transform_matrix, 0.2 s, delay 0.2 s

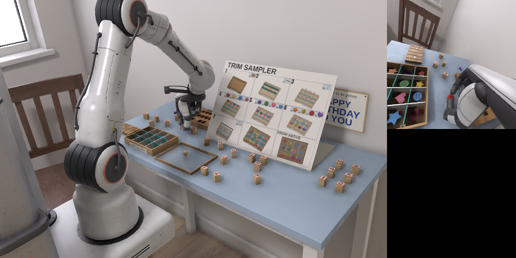R 578 249 21, -9 10 -99, 54 84 4, 5, tips 24 46 155, 25 83 157, 9 62 97, -14 57 87, -30 57 78. Base. Camera -289 -693 623, 63 64 -43, 68 -73 -8
matrix: -0.836 0.541 -0.094 0.578 0.532 0.840 0.104 0.249 0.135 0.036 -0.990 0.021; gripper: 0.005; thumb: 0.024 0.046 0.155; index: 0.025 0.083 0.157; middle: 0.009 0.062 0.097; ring: -0.014 0.057 0.087; little: -0.030 0.057 0.078
base: 0.000 0.000 0.000

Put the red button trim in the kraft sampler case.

matrix: -0.857 0.511 -0.059 0.556 0.507 0.859 0.069 0.251 0.086 0.029 -0.996 0.051; gripper: 0.000; thumb: 0.024 0.053 0.152; index: 0.026 0.077 0.154; middle: 0.009 0.062 0.090; ring: -0.014 0.059 0.080; little: -0.030 0.059 0.073
